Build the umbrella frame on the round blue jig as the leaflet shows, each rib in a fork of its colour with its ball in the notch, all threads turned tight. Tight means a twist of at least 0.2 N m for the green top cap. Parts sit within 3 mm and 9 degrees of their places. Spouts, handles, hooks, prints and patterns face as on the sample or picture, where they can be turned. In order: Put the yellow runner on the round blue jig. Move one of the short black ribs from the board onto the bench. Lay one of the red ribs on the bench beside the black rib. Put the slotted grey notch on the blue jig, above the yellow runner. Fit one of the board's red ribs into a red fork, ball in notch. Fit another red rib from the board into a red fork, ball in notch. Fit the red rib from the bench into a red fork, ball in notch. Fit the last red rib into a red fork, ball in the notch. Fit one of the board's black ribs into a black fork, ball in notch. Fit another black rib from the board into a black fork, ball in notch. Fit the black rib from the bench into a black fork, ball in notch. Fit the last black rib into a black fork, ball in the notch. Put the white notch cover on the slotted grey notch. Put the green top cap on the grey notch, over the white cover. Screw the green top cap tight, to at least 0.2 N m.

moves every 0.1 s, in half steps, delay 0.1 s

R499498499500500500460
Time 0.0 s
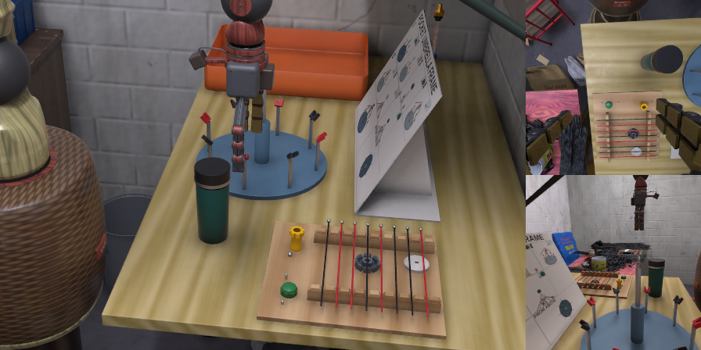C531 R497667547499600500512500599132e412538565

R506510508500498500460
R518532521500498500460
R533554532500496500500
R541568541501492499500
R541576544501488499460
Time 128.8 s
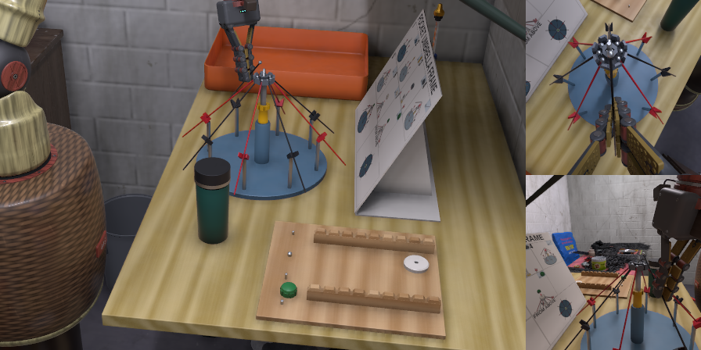C531 R496693682516594470411500454001e431566635

hold
hold
hold
R499500496
R501506493
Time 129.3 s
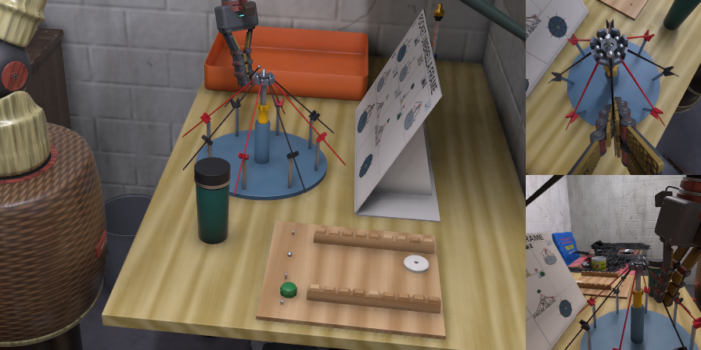C531 R496694682516594470411500454001e431567635

R501512493499500501500
R499514496
R497516497
R497514497
hold
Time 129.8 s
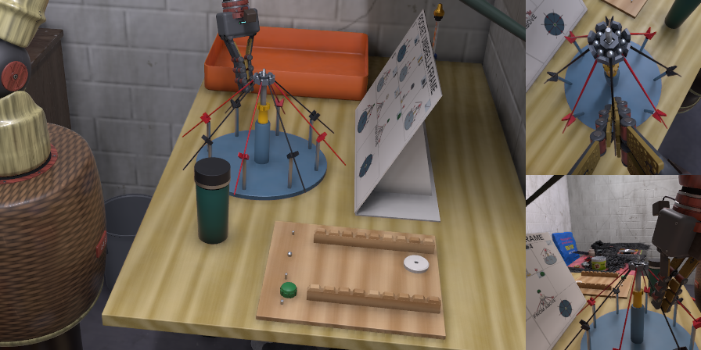C531 R496699681515594469411499454001e433569636

hold
R497496497
hold
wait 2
R497496497501500499510
hold
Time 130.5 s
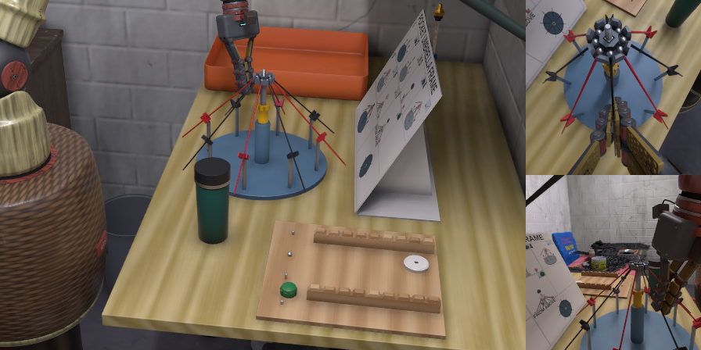C531 R496699681516594469411500454001e433569636

hold
hold
hold
hold
R497482500
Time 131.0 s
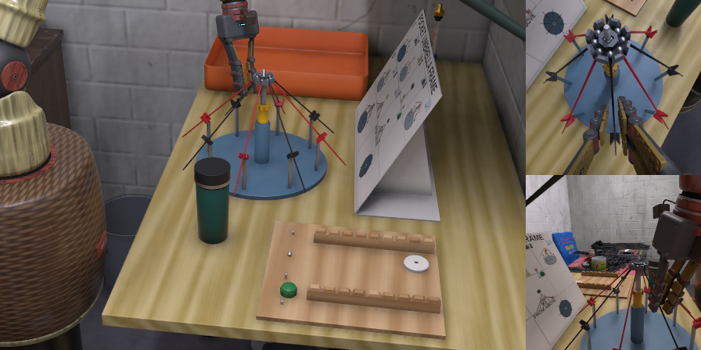C531 R496699681516594470411500454016e433569636

R496458501
R494430503501500501540
R494408503501504501540
R501392499501508501540
R510388487503510503540
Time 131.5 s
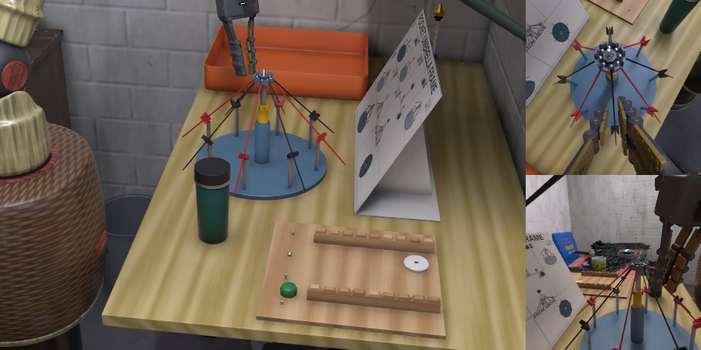C531 R496681682515594470410500456018e429561631

R525400466504512501540
R542422440504514501538
R555456422506514503500
R562488412506516503500
R562516409504516501500
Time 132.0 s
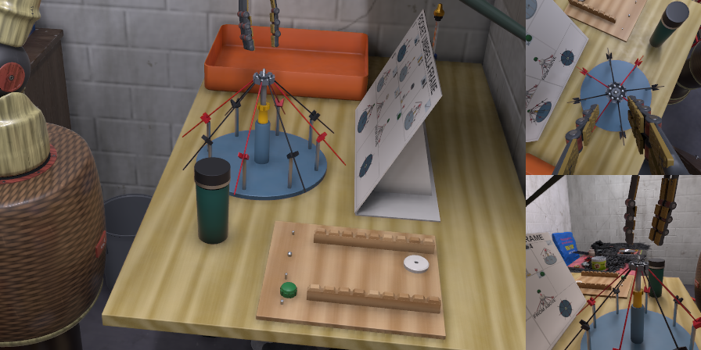C531 R508665666509596474405500468059e432554618

R560532411504516501500
R559540412504518501500
R558542413507518501500
R556542415508518500500
R558544413507520499500
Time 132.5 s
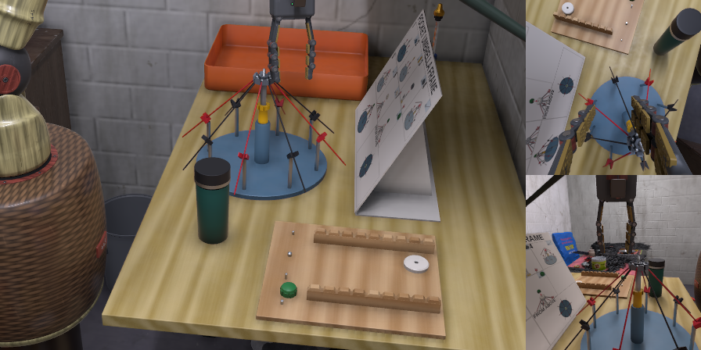C531 R525676643502598479401499483062e443558609

R558544413507520499500
R558546413507520499500
R556544415507518499500
R556544415507518499500
R556544415507520499500
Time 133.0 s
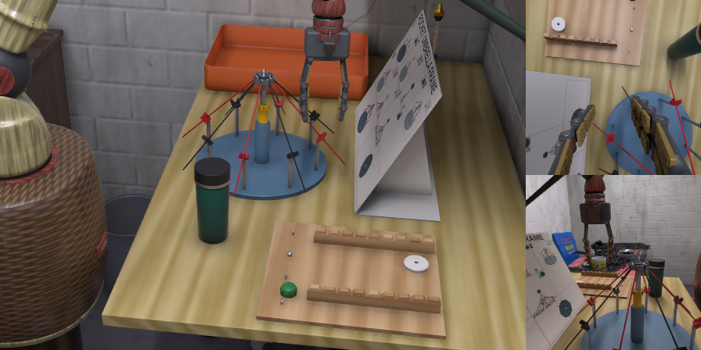C531 R541689621499599485400499502062e457565599

R558546413507520499500
R558544413507518496500
R556544415507518496500
R556544415506518497500
R556544415506516497500
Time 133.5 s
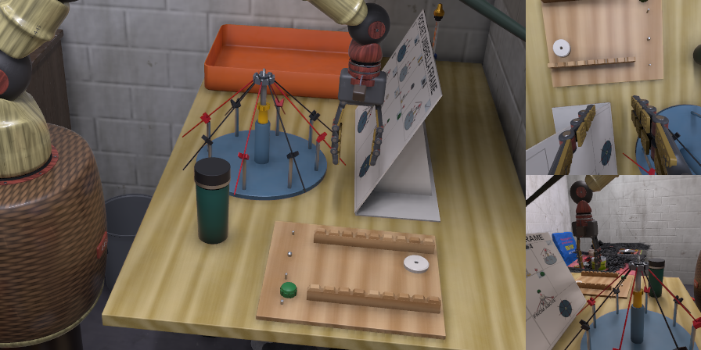C531 R557702598497600492402499520062e470577587

R558544413506516497500
R558544413506514497500
R556546415504514496500
R556544415504512496500
R553540418504512496500
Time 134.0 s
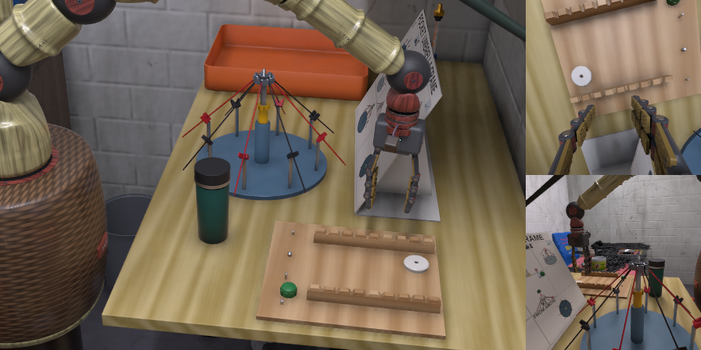C531 R574715575498600498405499532062e482594574

R551536423504510496500
R541528439501506496500
R527520456
R515508476500502497500
hold
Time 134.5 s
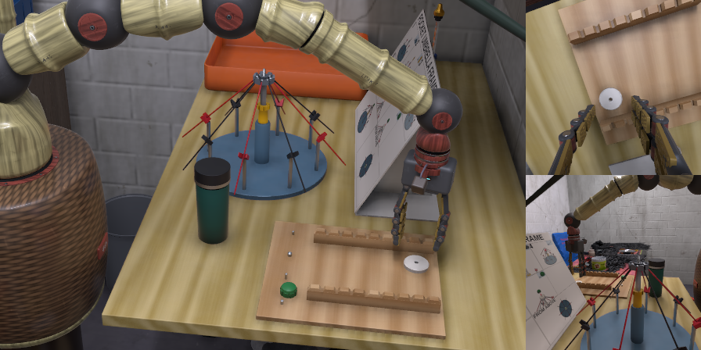C531 R584723561499600500407499538062e488608566

R497496497
hold
hold
R499516499
R497534500
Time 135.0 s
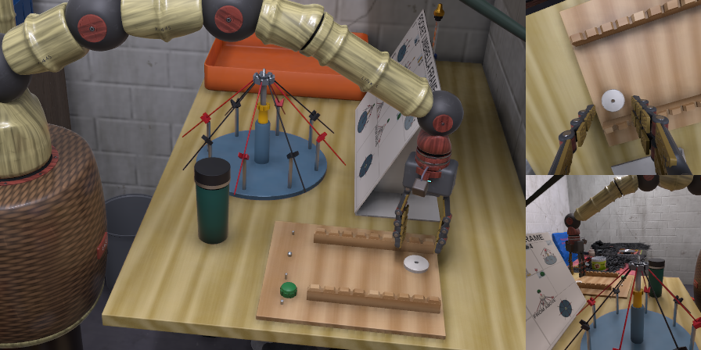C531 R584724561500600500407500538062e488609566

R496542499
R499534499
R496528499
R494522500
R496508499
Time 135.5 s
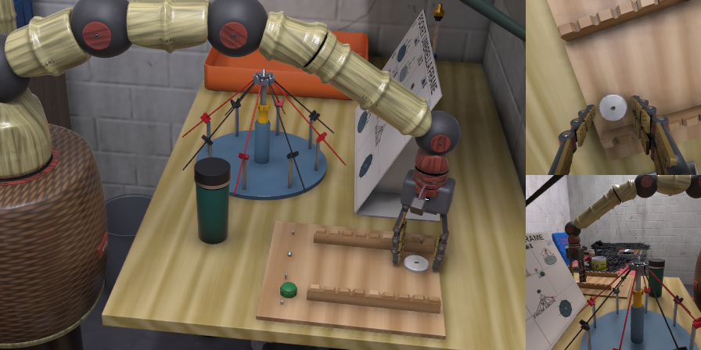C531 R584734561500600500407500538062e490615566

hold
R497496497
R499498499500500500483
hold
R497496500
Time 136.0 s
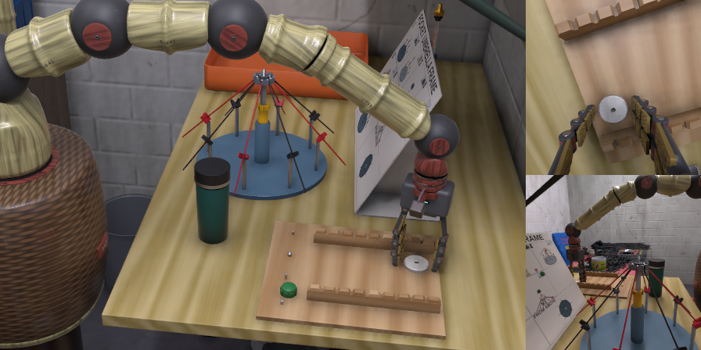C531 R584735561500600500407500538062e490616566

hold
hold
hold
hold
hold
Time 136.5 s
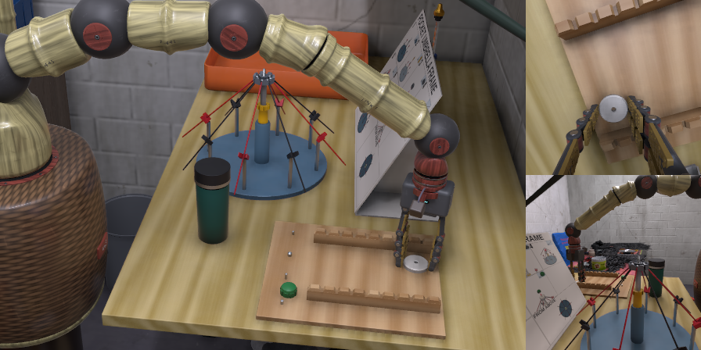C531 R584735561500600500407500538048e490616566

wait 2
R496470499
R492442503
R480418523500504500500
R463418545500510500500
R454426564500512500500
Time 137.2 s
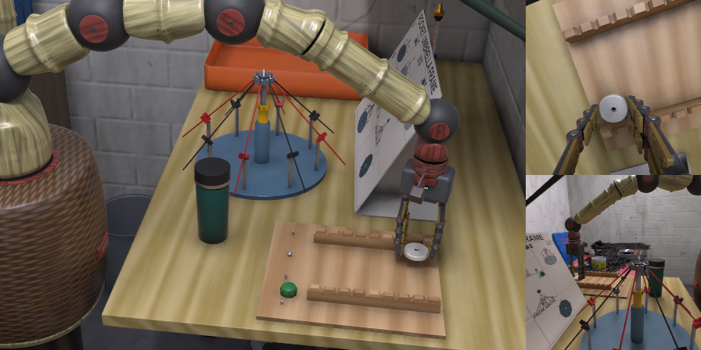C531 R581724564500600500408500540048e486602569

R448440575501514501500
R445448578500516503500
R444448579500518503500
R442448578501518501500
R442448578501518501500
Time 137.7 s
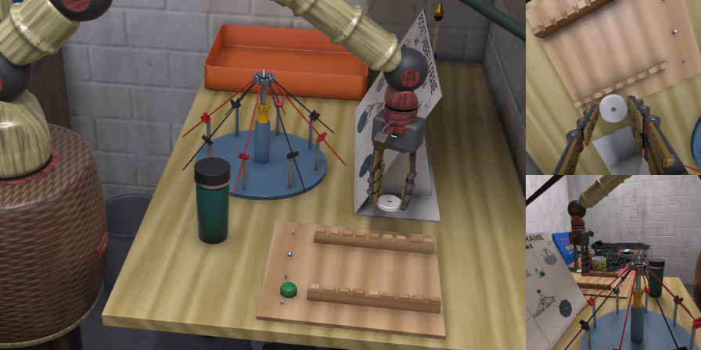C531 R568708585501600499415501553048e475583580

R442446578501520501500
R444446579501522501500
R444448579501522501500
R444448579501520501500
R445446578501520501500
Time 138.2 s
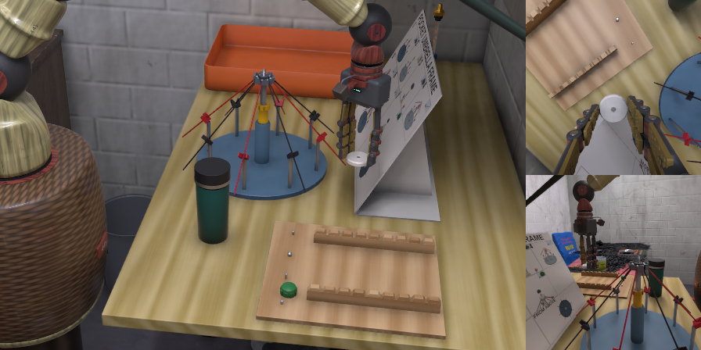C531 R553695606501600499427501568048e462569589

R445446578501522501500
R444446577501522501500
R442446578501520501500
R444446579501520501500
R444448579501520501500
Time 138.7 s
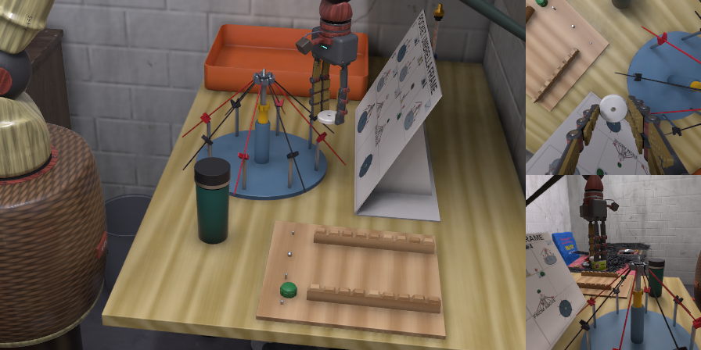C531 R539682628501600500441501581048e450559597

R444450579501518501500
R442454581501518501500
R441462582501516501500
R441472582501514501500
R444484579501512501500
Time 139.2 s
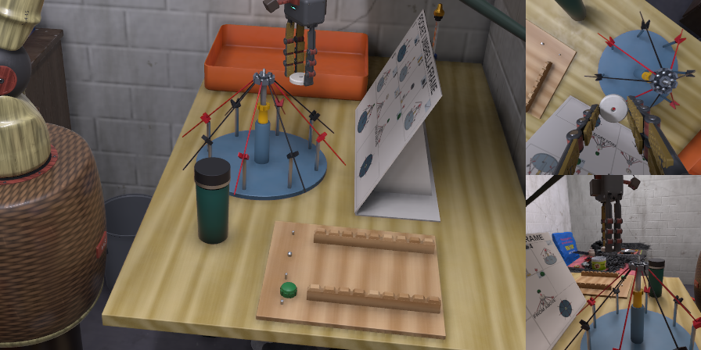C531 R524671650501600500455501589048e439554605

R449494571501510501500
R459500553
R472500534501502501500
R486498514
hold
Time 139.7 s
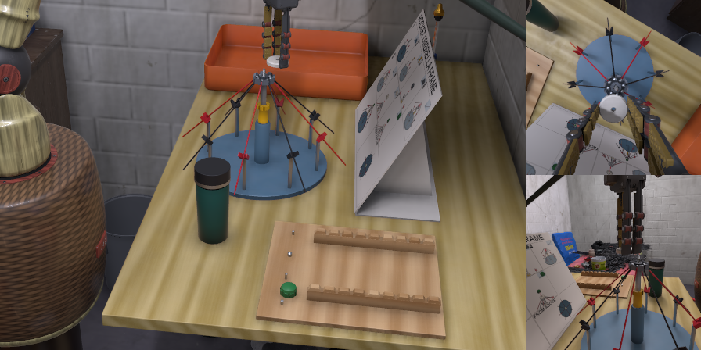C531 R513670665500600500461500592048e436554610

R497498497
hold
hold
hold
R483496492
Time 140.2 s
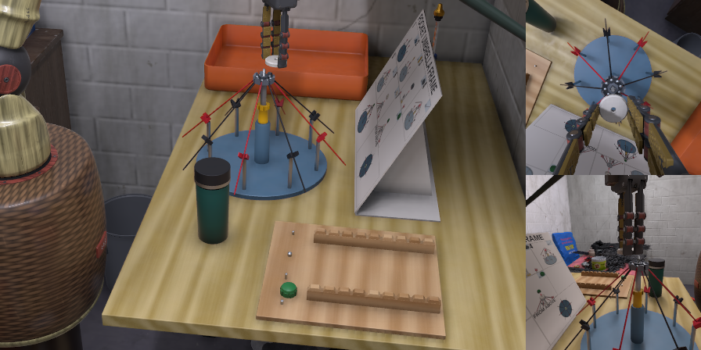C531 R513671665500600500461500592048e436554610

R469498486
R463500483
R469500486
R480504492
R492510497
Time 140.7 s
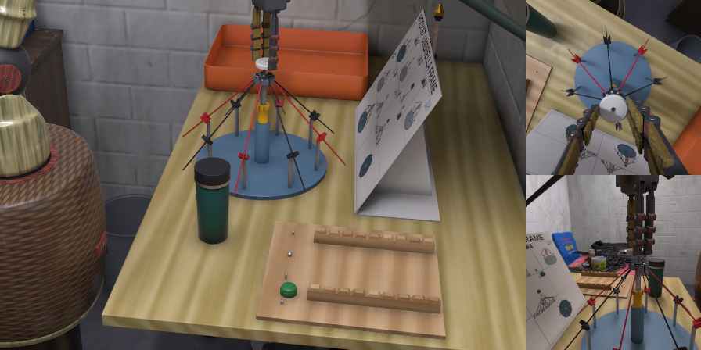C531 R507671662500600500461500592048e432551608

R500514500
R499516499
R497518497
R494516497
R496508499
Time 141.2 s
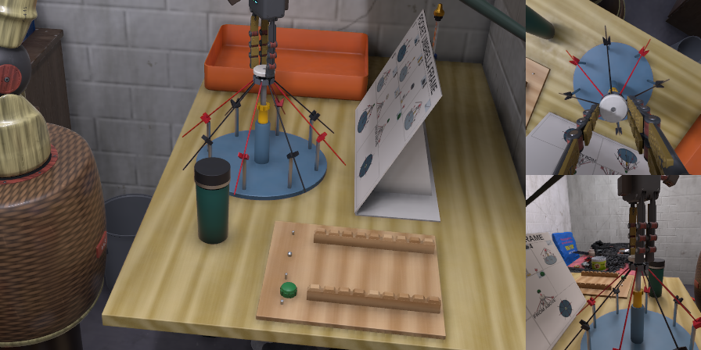C531 R506677662500600500461500592048e433553609

hold
hold
R497498497500500500514
hold
hold
hold
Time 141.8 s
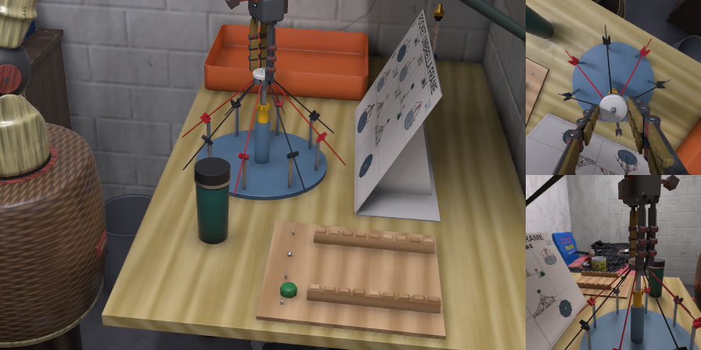C531 R506678662500600500461500592051e434553609

hold
hold
R497482497
R497460497
R500446483501500499475
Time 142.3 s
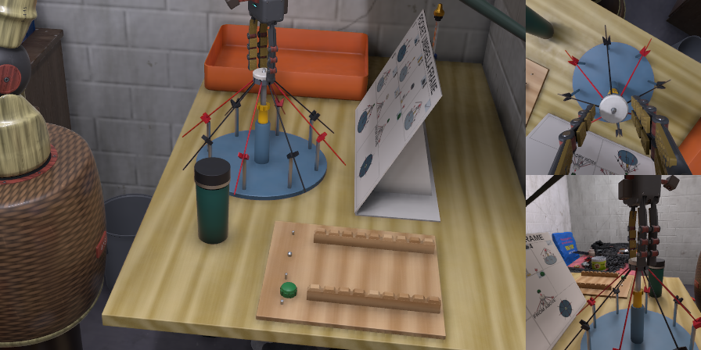C531 R506676662500600500461500592062e432551608

R501450456
R503476429
R505514409
R508540401
R508546401
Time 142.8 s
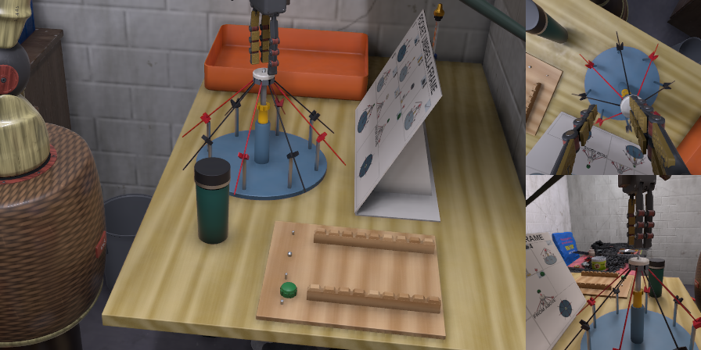C531 R508672646500600501461499592048e430548599

R507544402
R504542402
R505542401
R508544401
R507546400
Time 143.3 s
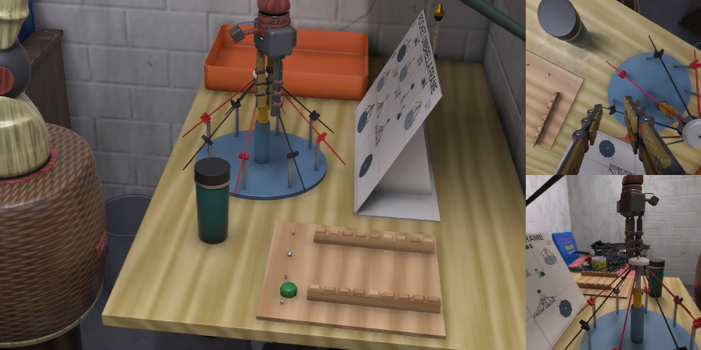C531 R510684620500600501461499592037e434549590

R507544402
R507544402
R505544401
R507542400
R505542401
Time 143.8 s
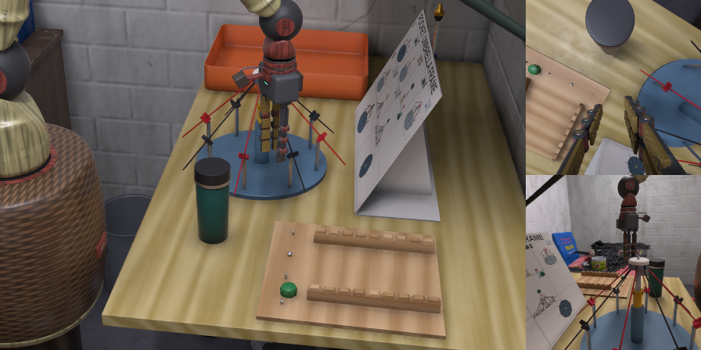C531 R513697594500600501461499592037e441553580

R507544402
R509544402
R508544401
R507544400
R505542401
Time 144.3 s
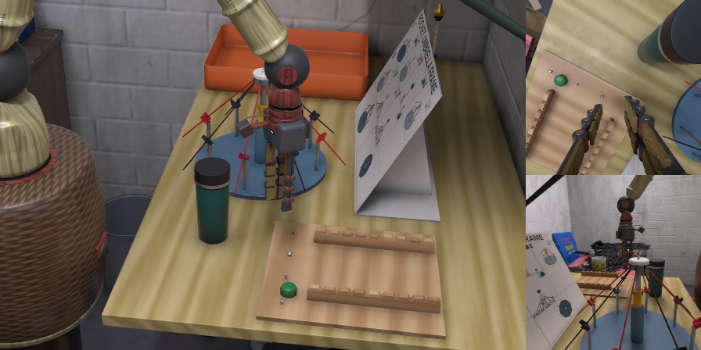C531 R515710568500600501461499592037e449560568

R508542401
R507540405
R508536412
R504528428
R504520448
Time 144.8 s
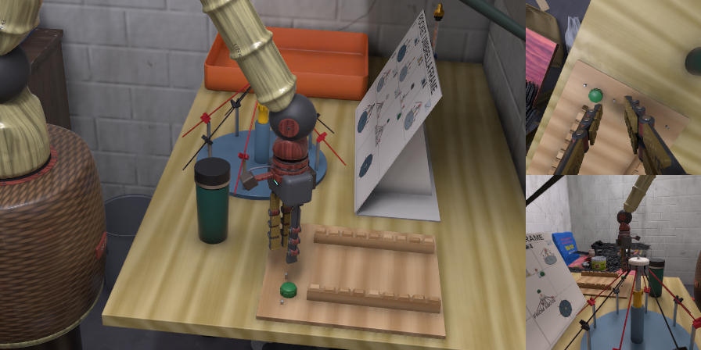C531 R518721543500600501461498592037e456568555

R501510470
R500502489
R499496499497500500500
hold
hold
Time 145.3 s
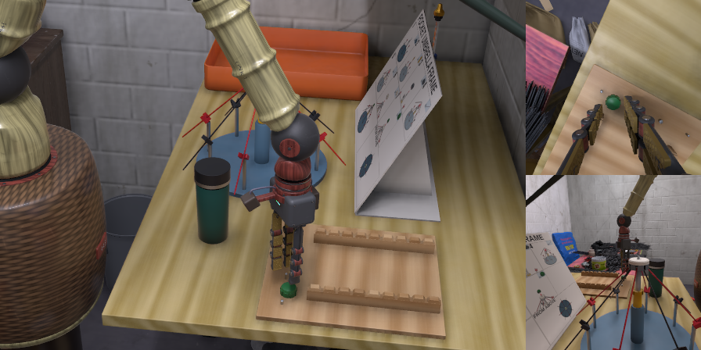C531 R518723538500600500461500592037e457570553

R500512500
R501526499
R499532499
R499528499
R497524500
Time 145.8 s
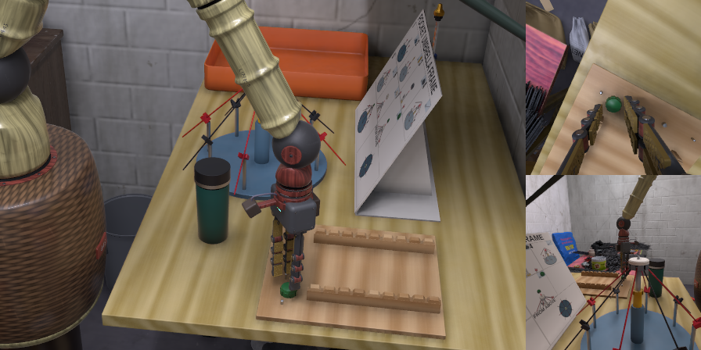C531 R518729538499600500461500592037e460574552

R497522500
R497514500
hold
hold
R497496500500500500486
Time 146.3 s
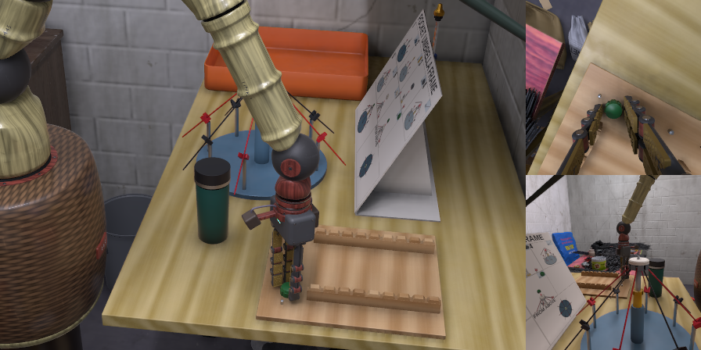C531 R518733538500600500461500592037e462576552

hold
hold
hold
hold
hold
hold
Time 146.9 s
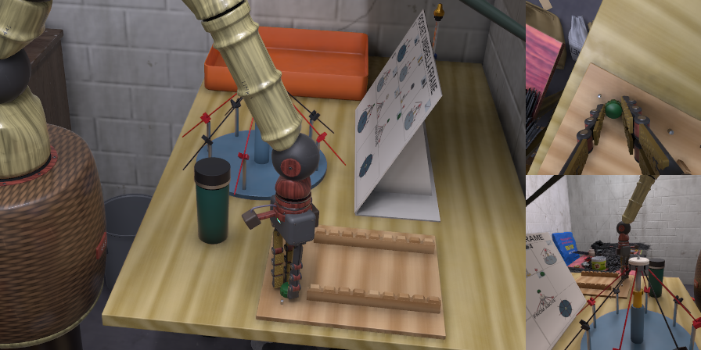C531 R518734538499600500461500592028e462576552

hold
R497496500499500499495
Re513502496
hold
hold
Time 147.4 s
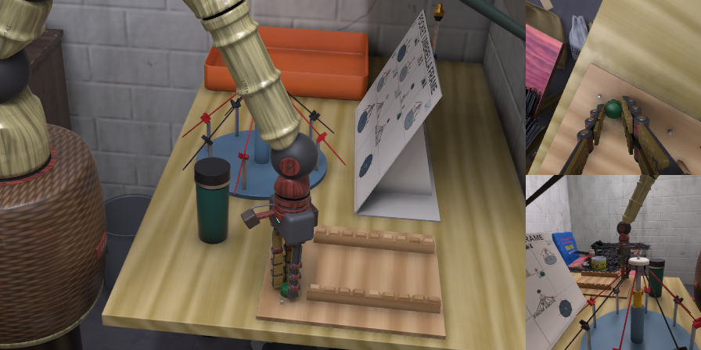C531 R518733538500600499461501592028e462576552

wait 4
R499498501
hold
hold
hold
R497470500
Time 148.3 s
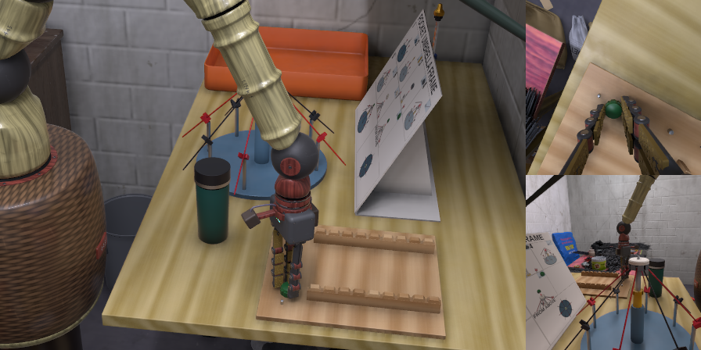C531 R518733538500600499461501592028e462576552

R497442506501498499500
R494420528501488499500
R490418555501478501500
R490424578500472503500
R491434592499468501500
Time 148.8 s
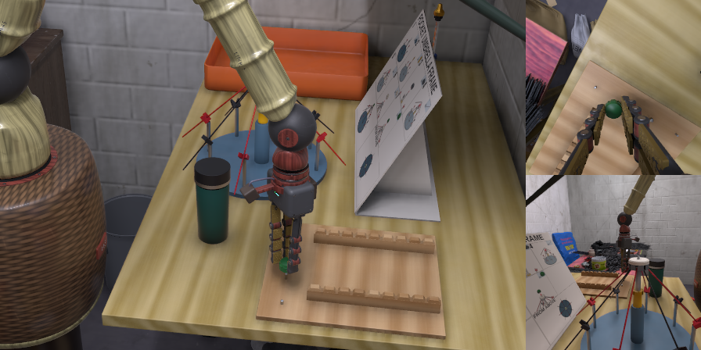C531 R517717546501600500451500587028e453563560

R489442596500466500500
R488444592501464501500
R488446586501462501500
R488448581503462500500
R490448578503462500500
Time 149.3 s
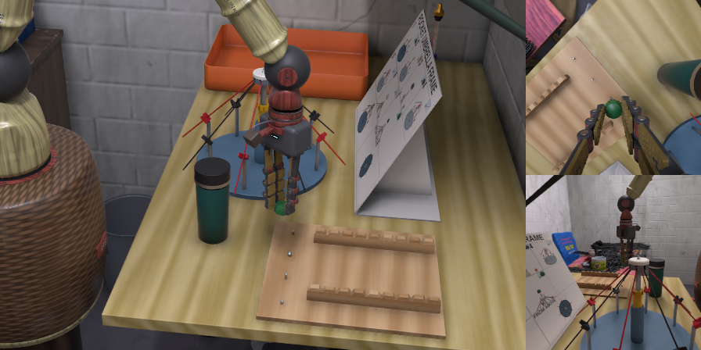C531 R514703571500600499425501567028e443554572

R489450576501462501500
R489452576501462501500
R490454575501462501500
R490454572503462500500
R489454571503462500500
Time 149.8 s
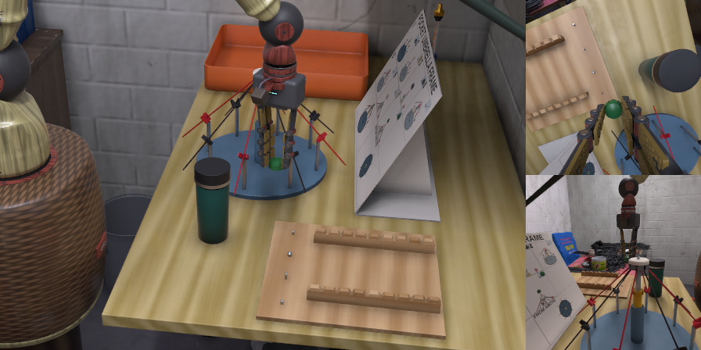C531 R512691591500600499407500537028e435549581

R489454571501464501500
R490454572501464501500
R490454572501462501500
R490452572501462499500
R489452574501462499500
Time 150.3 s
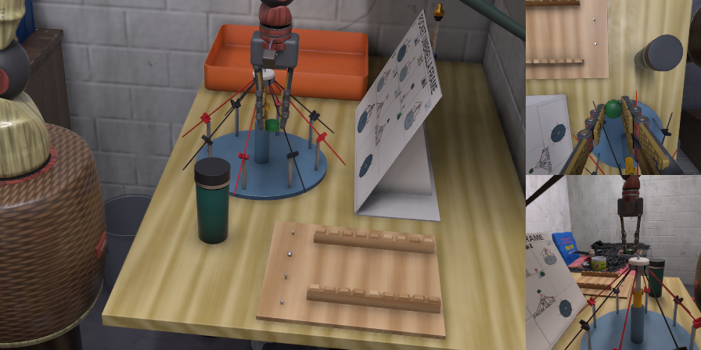C531 R510679611500600499400500503028e429545587

R488450575501462501500
R489450576501464501500
R489450579501464501500
R489452588501464501500
R486458593503464500500
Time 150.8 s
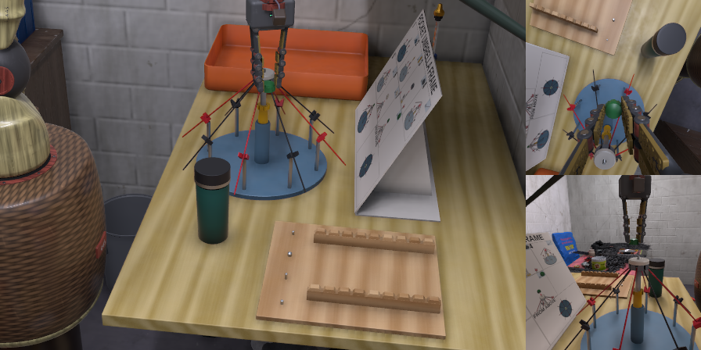C531 R508666632500600499405500469028e425544594

R485478600501464499500
R485494603501468499500
R486516596501474501500
R489528582501478501500
R492530557503486500500
